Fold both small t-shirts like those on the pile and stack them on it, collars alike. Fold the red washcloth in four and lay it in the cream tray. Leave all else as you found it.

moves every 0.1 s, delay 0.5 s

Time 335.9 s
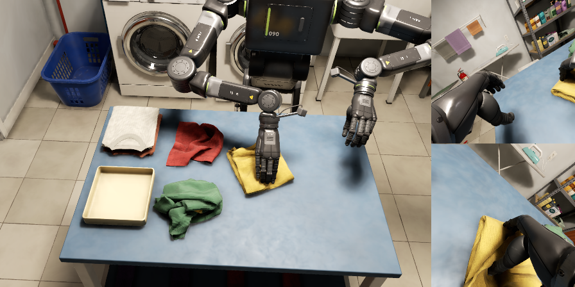C547 R553756461500600500496500400096t516488623i521604625m504606626r488607621l472605602e481706519 L609724464477589461512543590062t515492624i521415625m504415625r487414621l473416610e697678530

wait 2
Ll500498499
Ll499498499
hold
R499500501 Ll500499500
R499502501
R500503501500501500500
R500503502499503500500t499500500 Ll499498499
R501502504499505500500 Ll499498499
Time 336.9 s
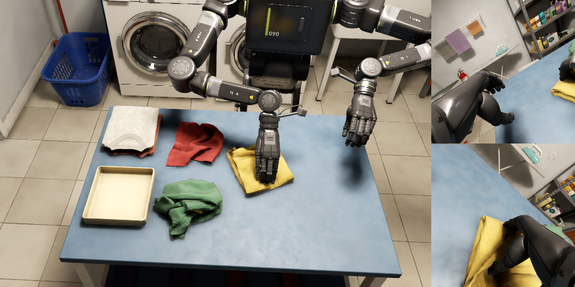C547 R553756461500600500496500400096t516488623i521604625m504606626r488607621l472605602e481706519 L609724464477589461512543590062t515492624i521415625m504415625r487414621l473416611e697678530

R502501506500507500500
R503500507500509500500 Ll500499499
R503500507500510500500m500500499 Ll500499500
R503501507500510500500t502500500 Ll500499500
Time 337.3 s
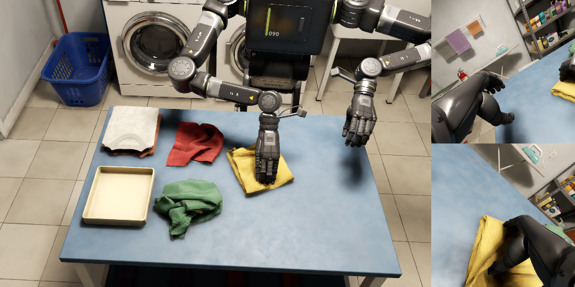C547 R553757461500600500495500400096t515488623i521604625m504606626r488607621l472605602e481707519 L609724464477589461512543590062t515492624i521415625m504415625r487414621l473415610e697678530

R503501508500509500500 Ll499494498
R503500508500509500500
R503500509500510500500t502499500 Ll500498499
R503500509500510500500t502499500m500500501 Ll500499500
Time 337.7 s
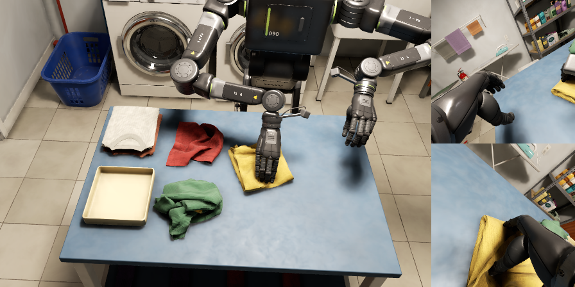C547 R554757463500600499484499401096t514488623i521604625m504606625r488607621l472605602e484708518 L609724464477589461512543590062t515492624i521415625m504415625r487414621l474418611e698678530

R503500509500510500500e509503498 Ll500499500
R503500509500509499500t502500499e509502498
R503500508500508499500 Ll499498499
R502501508500507500500r500500501 Ll499498499
